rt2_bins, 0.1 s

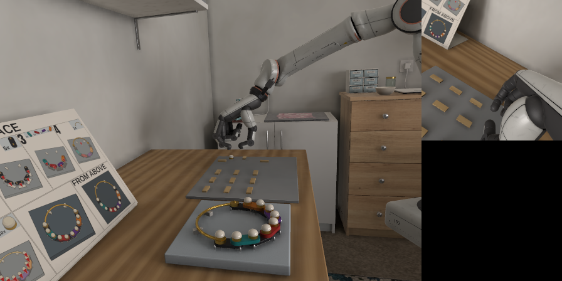R 562 -352 73, 8 20 -98, 94 -35 0, 9, tips 24 45 155, 25 88 157, 8 62 105, -14 57 94, -30 55 84. Base. Camera 812 626 334, -17 -96 -22, -98 18 -6

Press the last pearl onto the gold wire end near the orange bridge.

0 124 105 126 128 128 125 239 128 128 128 128 128 128 128 128 128 128 128 128 128 128 128 128 128 128
